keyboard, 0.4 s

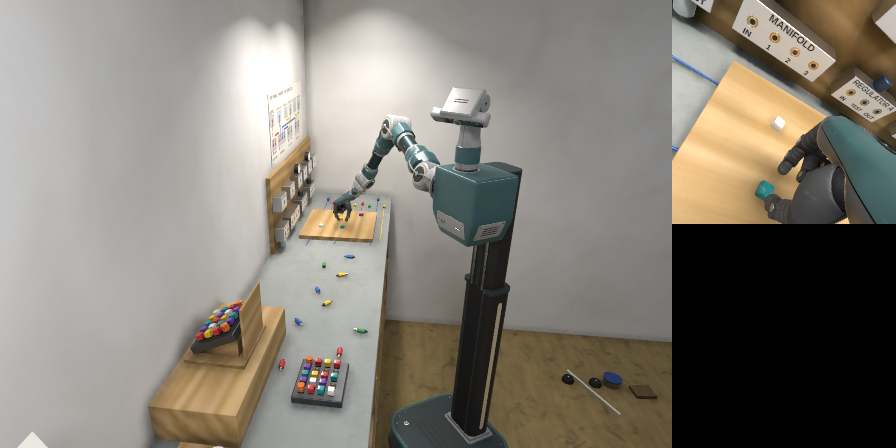R 27 795 1972, 1 100 -1, -94 1 33, 12, tips 15 28 124, 15 66 125, 6 44 74, -10 40 66, -21 39 59. Base. Camera 866, 0 39 92, 100 0 0

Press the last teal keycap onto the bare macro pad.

> d2 f9 w5 x1
